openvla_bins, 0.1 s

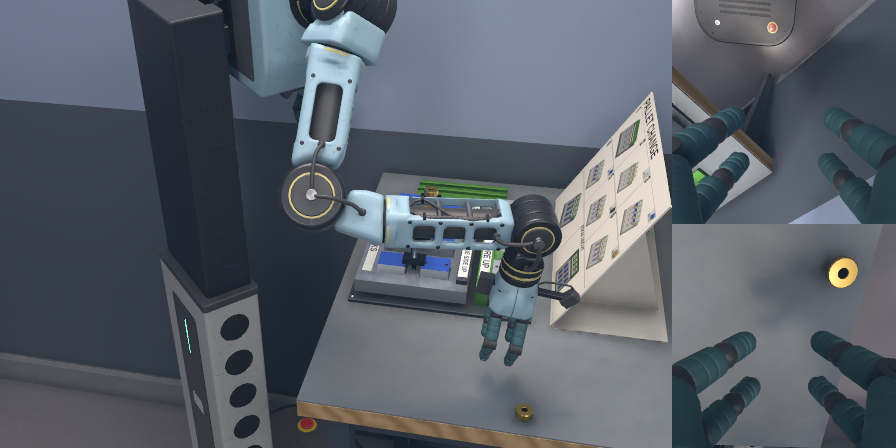R 246 181 1296, -11 81 58, -19 55 -81, 36, tips 19 -26 131, 19 26 131, -19 26 131, -19 -26 131. L -36 -195 1793, 3 84 55, -58 -43 69, 52, tips 19 34 131, 19 -34 131, -19 -34 131, -19 34 131. Base. Camera 922, -3 -84 -55

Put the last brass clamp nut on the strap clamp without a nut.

130 139 127 127 129 129 82 128 128 128 128 128 128 128 128 128 128 128 128 128 128 128 128 128 128 118 128 128 128 128 128 128 128 128 128 128 128 128 128 128 128
